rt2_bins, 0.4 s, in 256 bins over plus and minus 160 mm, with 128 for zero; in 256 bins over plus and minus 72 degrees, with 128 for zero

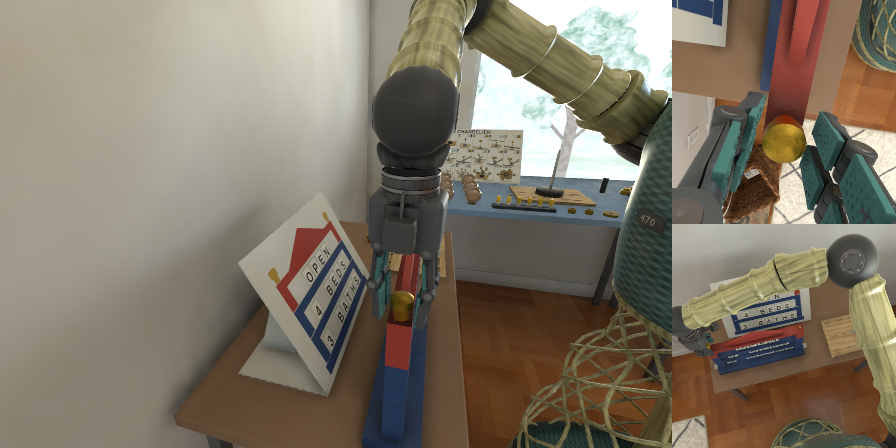R 636 231 261, 0 -1 -100, -96 28 0, 41. Camera 670 581 515, 13 -91 -39, -99 -13 -2

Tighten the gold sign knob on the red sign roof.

0 128 128 128 129 129 212 162
